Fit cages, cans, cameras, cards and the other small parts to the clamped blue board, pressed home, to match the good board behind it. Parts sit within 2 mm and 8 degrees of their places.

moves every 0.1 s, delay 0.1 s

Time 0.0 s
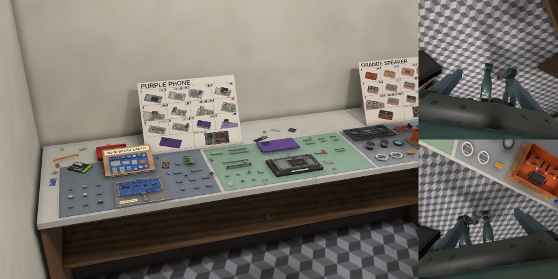C529 R728682624501600500560500580110e802640626 L678675524500600500561500580110e681633449

hold
R500498500 L500498500
R500493500e500493500 L500493500e500493500
R500486500e500485500 L500486500e500485500
R500480500e500480500 L500480500e500480500
R500476500e499478499 L500476500e500479501
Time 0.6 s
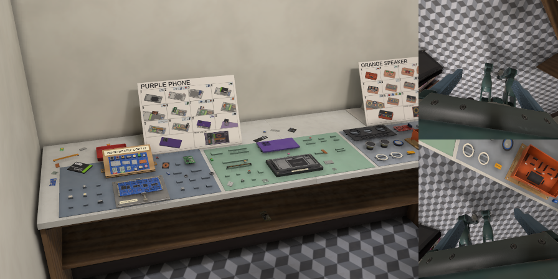C529 R728678624501600500560500580110e802637626 L678670524500600500561500580110e681629449

R500474500e499478499 L500474500e501478501
R500476500e500479500 L500477500e501479501
R500479500e500480500 L500479500e500480500
R500481500e500480500 L500481500e499480500
R500481500e500480500 L500481500e500480500
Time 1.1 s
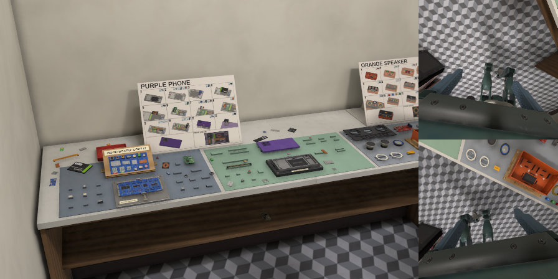C529 R728664624501600500560500580110e801623625 L678656524500600500561500580110e681616450

R500481500e500480500 L500481500e500480500
R500480500e500480500 L500480500e500480500
R500480500e500480500 L500480500e500480500
R500481500e500480501 L500481500e500480500
R500480500e500480500 L500480500e500479500
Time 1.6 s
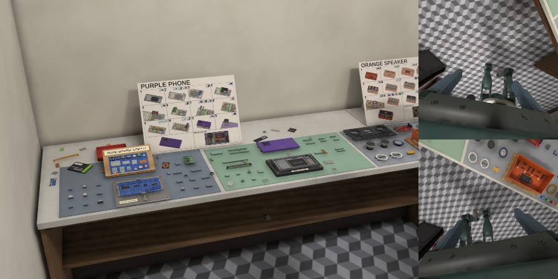C529 R728655624501600500560500580110e801615625 L678647524500600500561500580110e681607450

R500480500e500480500 L500480500e500480500
R500483500e501481501 L500483500e499481499
R500489500e501484501 L500490500e499484499
hold
R500500500
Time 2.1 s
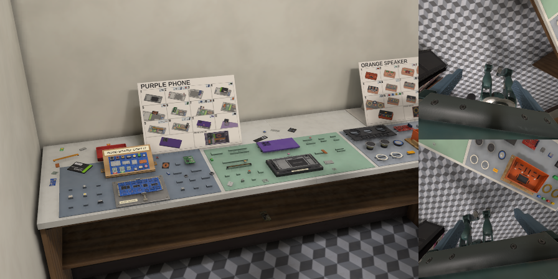C529 R728647624501600500560500580110e802604626 L678639524500600500561500580110e681597449

hold
hold
hold
L500499500
B502502500
B504504499
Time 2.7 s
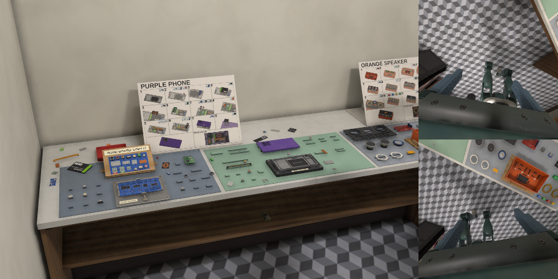C529 R728647624500600500560500580110e801604626 L678639524500600500561500580110e681597449

B507506498
B510509497
B512511497
B515514496
B517516495
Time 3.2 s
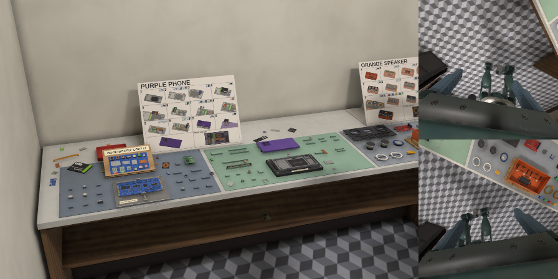C529 R723647624501600500561500579110e797604625 L672639524500600500561500579110e675597450

B520518495
B522520494
B525522494
B527524493
B529526492
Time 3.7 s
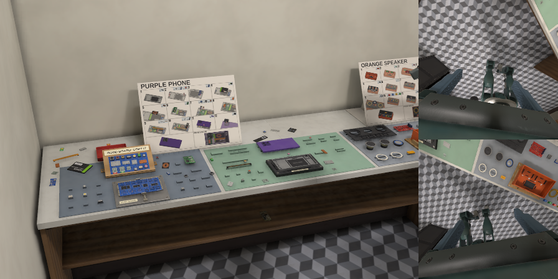C529 R708647623500600500563500578110e781604623 L655639525500600500563500578110e655597451

B531528492
B533530492
B535531491
B536533490
B538534490
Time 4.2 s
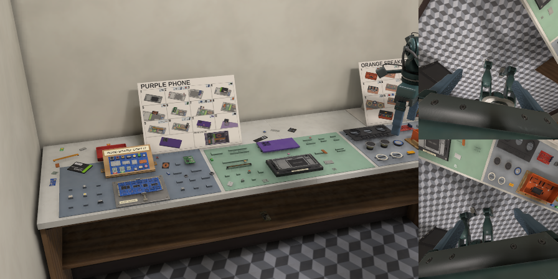C529 R690647624500600500565500576110e766604622 L634639527500600500565500576110e635597452

B539535490
B541537489
B542538489
B543539489
B543539489
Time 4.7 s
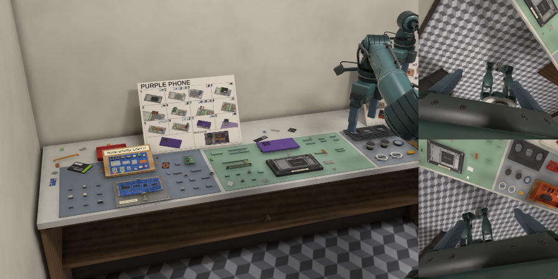C529 R665647625501600500568500573110e742604620 L606639531500600500568500573110e604597456

B544540488
B545540488
B545540488
B545540488
B545541488
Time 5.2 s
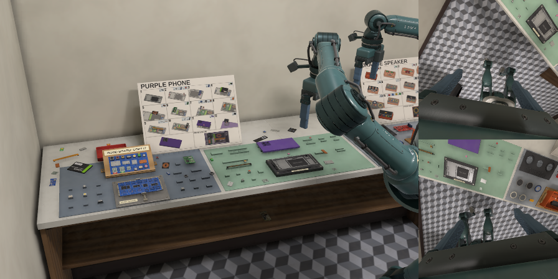C529 R639647628501600500571500570110e715604619 L575639536500600500571500570110e571597461

B545541488
B545540489
B545540489
B544539489
B543538488
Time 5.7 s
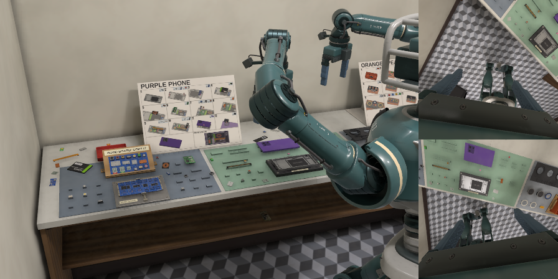C529 R612647631501600500574500567110e687604620 L544639542500600500574500567110e536597468

B541537489
B540537489
B539536490
B539535490
B537533491
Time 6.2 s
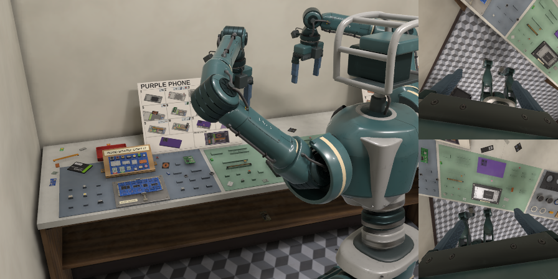C529 R587647636501600500577500564110e662604621 L516639549500600500577500564110e505597476

B535531491
B533529491
B531528491
B529527492
B527525493
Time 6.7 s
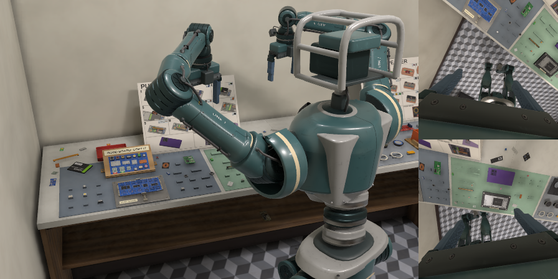C529 R566647641501600500579500561110e638604623 L492639557500600500579500561110e475597485

B525523494
B523520494
B520518495
B518516495
B515514496
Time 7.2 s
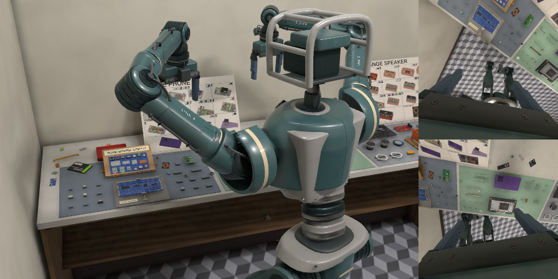C529 R554647644501600500580500560110e627604625 L479639561500600500580500559110e462597489

B512511497
B510509498
B507507498
B505504498
hold
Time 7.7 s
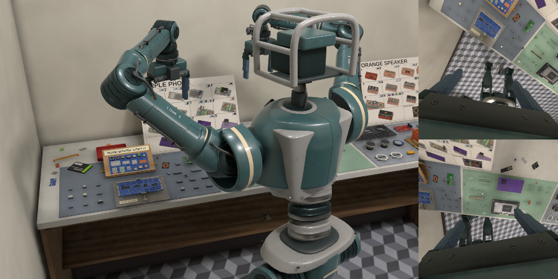C529 R548647645501600500581500559110e619604626 L471639564500600500581500559110e453597492

hold
hold
hold
hold
hold
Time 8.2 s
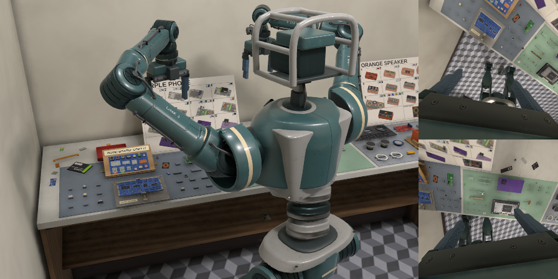C529 R548647645501600500581500559110e619604626 L471639564500600500581500559110e453597492

hold
B503498500
B513493499
B527487499
B540481498
B547477498
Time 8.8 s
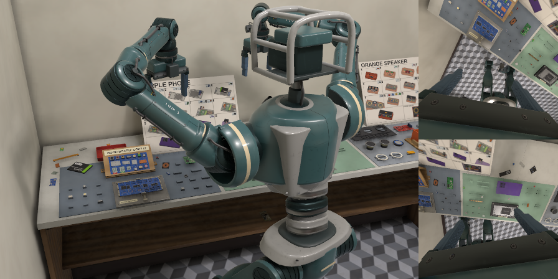C529 R547646653500600500581500559110e618604632 L470639572500600501581500558110e451597498

B546476498
B539480499
B528486499
B513494499
hold
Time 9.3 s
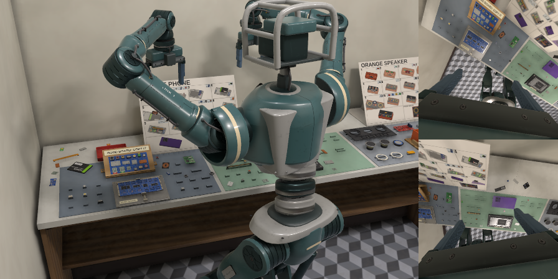C529 R544647677501600499581500558110e615604655 L467639596500600500582500558110e447597523

hold
hold
hold
hold
hold
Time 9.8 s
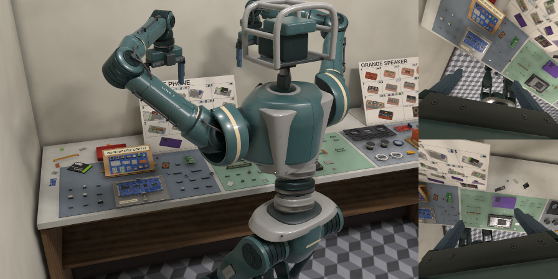C529 R544647676501600500581500558110e615604656 L467639595500600500582500558110e447597523

hold
hold
hold
L500501501
L500504502499502501500
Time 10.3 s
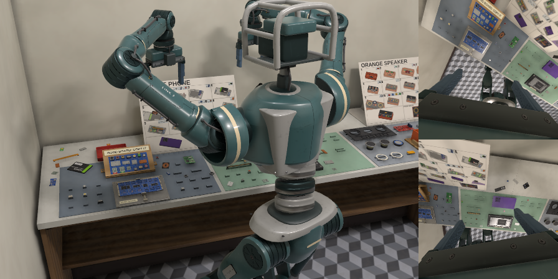C529 R544647676501600500581500558110e615604656 L467639595500600500582500558110e447597523

L499510505497504503500
L498516508496505504500
L498521511494507505500e497504522
L499526513493510505500e496507528
L500532515492513506500e497509532
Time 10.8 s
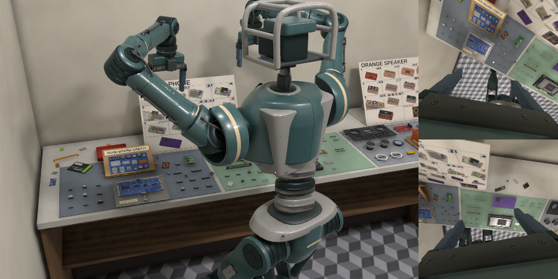C529 R544647676501600500581500558110e615604656 L466647599493600493586509549110e447597530

L503537516492515506500e498511536
L506542517491518506500e499515541
L509546518490520506500e500520544
L513550518490522505500e502526547
L518554517490525504500e503532547
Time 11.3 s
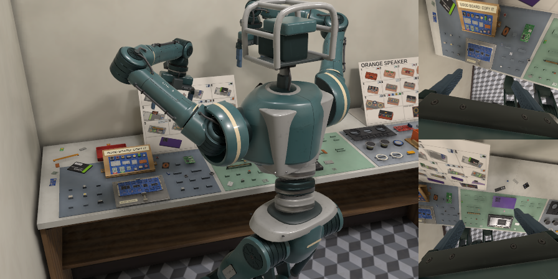C529 R544647676501600500581500558110e615604656 L470671609476595480596526512110e446608555

L524556515491527502500e505537546
L531558513492528500500e508542544
L539558511493529498500e512546542
L546558507493529496500e515550539
L552555504495529494500e519552535
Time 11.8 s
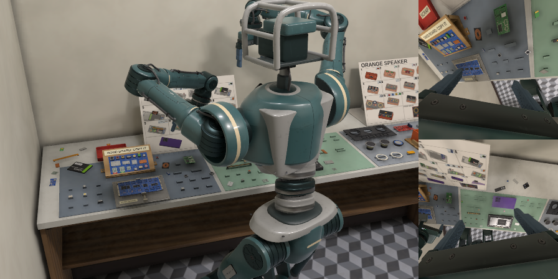C529 R544647676501600500581500558110e615604656 L485699615466592480590525464110e450625575

L557551500496528492500e521553529
Re500502501 L561545496498527490500e523553523
L563539493499525489500e525552518
L564532491500523489500e527548514
L563526489500521488500e528544510
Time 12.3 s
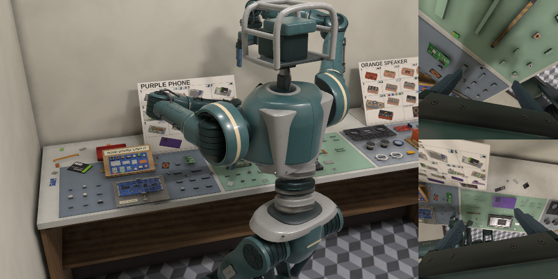C529 R544647676501600500581500558110e615605656 L517723614474596490564510424110e462653590

L560519488501519488500e526541505
L555513488502516489500e527536503
L549508488502513490500e524530501
L542505489502511490500e520525499
L534502492501509492500e516520498
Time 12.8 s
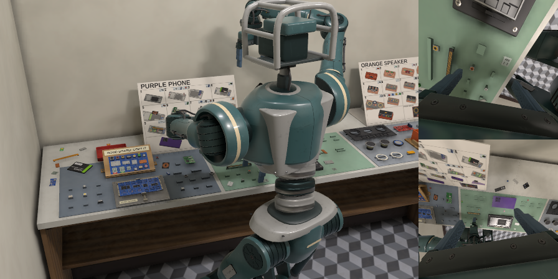C529 R544647676501600500581500558110e615604656 L547731608492600498539501408110e476674593

L526500494501506494500e513514499
L517500496501503496500e509509499
L508500497
L502500499500501499500
hold
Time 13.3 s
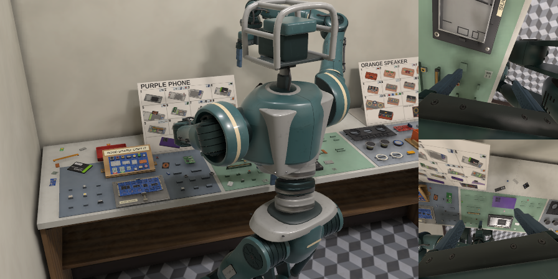C529 R544647676501600500581500558110e615604656 L557731605500600500531500405110e483680593

hold
L500500500
L500500500500500500460
L500500500500500500460
L500500500500500500460
L500500500500499500460
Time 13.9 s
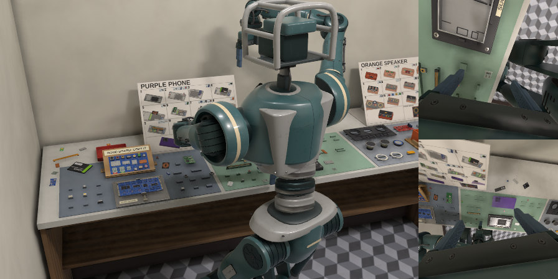C529 R544647676501600500581500558110e615604656 L557732605500600500531500405099e482680592

L500500500500500500460
L500500500500500500460
L500500500500500500460
hold
hold
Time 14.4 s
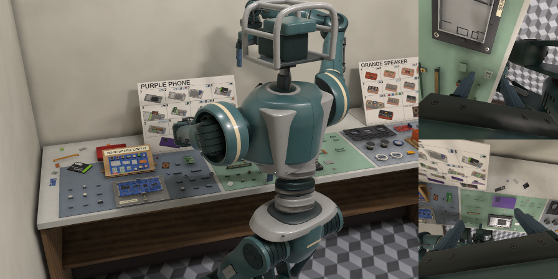C529 R544647676501600500581500558110e615604656 L557732605500600500531500405054e482680592

hold
hold
L500505500501500500492
L500511500
L500511500
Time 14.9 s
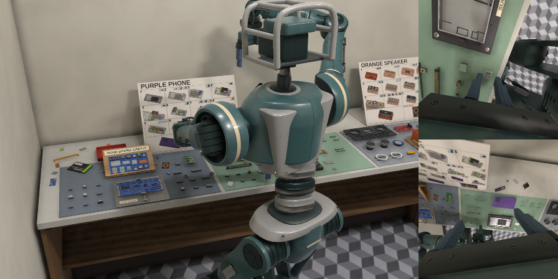C529 R544647676501600500581500558110e615604656 L557732605500600500531500405024e482681592

L500507500
L500506500
L500506500
L500504500
L500503500
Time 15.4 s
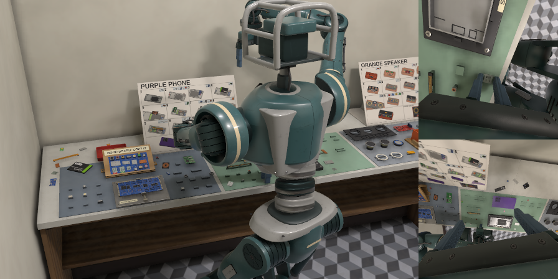C529 R544647676501600500581500558110e615604656 L557737605500600501531501405024e483682591

hold
hold
hold
L500501500
L500499500
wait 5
L500500500500500500492
hold
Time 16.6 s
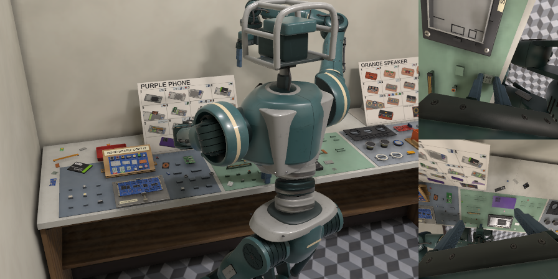C529 R544647676501600500581500558110e615604656 L557737605500600501531501405023e482683591

hold
L500500500500500500497
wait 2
L500497500
L499494500
L498488500500502500500
L495483499500504500500
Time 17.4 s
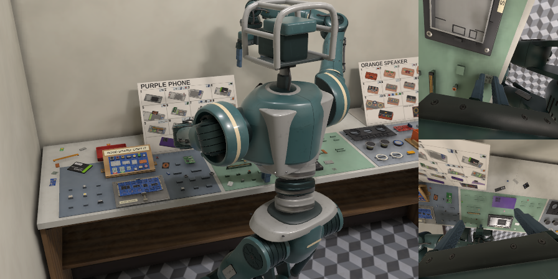C529 R544647676501600500581500558110e615604656 L557735605500600501531501405017e482682592

L486481497500508500500
L475483496500511500500
L464485494500514500500
L456488492500516500500
L451491491500518500500
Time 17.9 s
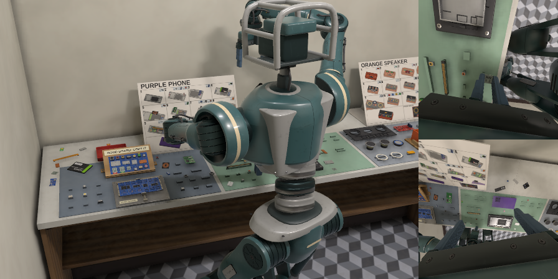C529 R544647676500600500581500558110e615605656 L547727603500600501515501401017e472676590

L448493490499519500500
L447494490499520500500
L447495490499520500500
L447496490500519501500
L447498490500519501500
